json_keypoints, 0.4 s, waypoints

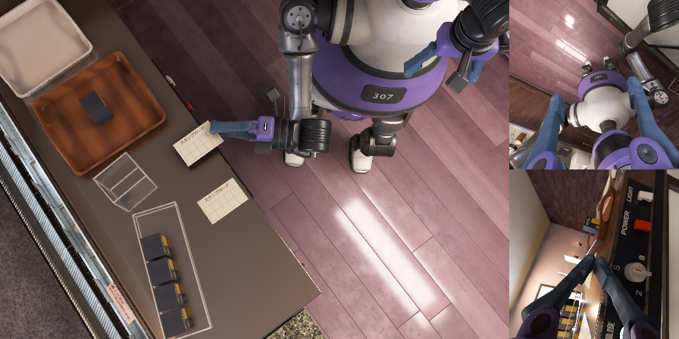R 399 -419 28, 1 -100 -2, -6 1 -100, 0. L 308 -8 191, 0 0 -100, 0 -100 0, 100. Camera 718 -308 953, -25 -2 -97, -9 100 0
{"right": {"points": [398.4, -299.0, 29.6, 400.0, -419.2, 37.8, 398.7, -418.9, 17.9]}, "left": {"points": [308.0, -7.5, 311.3, 308.1, -67.6, 191.3, 308.1, 52.4, 191.2]}}

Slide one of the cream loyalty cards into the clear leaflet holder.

{"right": {"points": [405.5, -314.2, 135.2, 424.1, -433.0, 127.8, 415.1, -431.6, 110.0]}, "left": {"points": [308.0, -7.2, 311.3, 308.0, -67.3, 191.4, 308.1, 52.7, 191.3]}}
